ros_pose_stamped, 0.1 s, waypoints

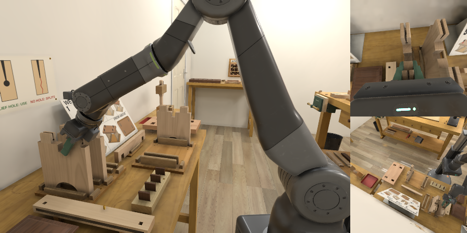R 666 -244 166, 56 -18 -80, -32 -95 -1, 22. Base. Camera 387 377 441, -7 -96 -27, -100 7 1
pose: {position: {x: 0.6656, y: -0.2440, z: 0.1658}, orientation: {x: 0.937, y: -0.154, z: 0.309, w: 0.048}}
gripper: {position: 0.0219}
base: {forward: 0.0000, left: 0.0000, turn_left: 0.000}

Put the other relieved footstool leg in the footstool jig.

pose: {position: {x: 0.6660, y: -0.2435, z: 0.1658}, orientation: {x: 0.936, y: -0.153, z: 0.311, w: 0.051}}
gripper: {position: 0.0000}
